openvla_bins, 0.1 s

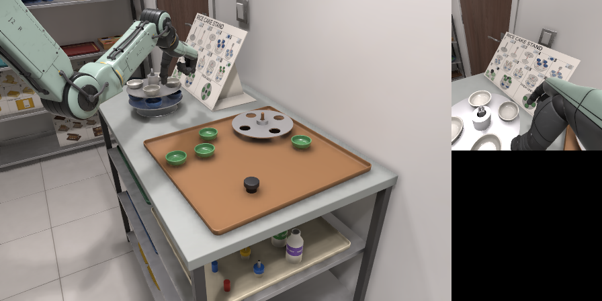R -168 -256 1252, -20 68 70, 69 -41 60, 56, tips 20 5 148, 20 107 150, 8 53 89, -13 49 80. Base. Camera 562, -3 -86 -51

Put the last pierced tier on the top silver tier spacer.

144 134 122 127 131 130 155 128 125 128 128 131 128 128 128 128 128 128 128 128 128 128
